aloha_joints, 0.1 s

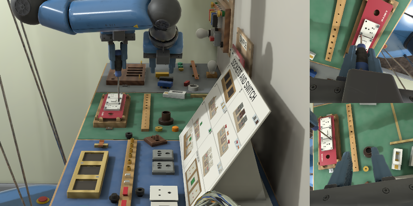R joints 14 14 82 42 -104 84, 510 -175 181, 0 67 -75, 100 0 -1, 37. L joints -41 8 95 0 -103 -38, 385 -52 153, 0 0 -100, -98 -18 0, 22. Torso joints 720. Base. Camera 487 -1382 510, 0 94 -34, 100 0 1
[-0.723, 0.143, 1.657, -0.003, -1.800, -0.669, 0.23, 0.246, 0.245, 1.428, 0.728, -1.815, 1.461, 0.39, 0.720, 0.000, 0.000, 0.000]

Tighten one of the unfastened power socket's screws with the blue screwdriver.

[-0.720, 0.141, 1.655, 0.000, -1.793, -0.183, 0.00, 0.247, 0.245, 1.428, 0.728, -1.815, 1.461, 0.39, 0.720, 0.000, 0.000, 0.000]
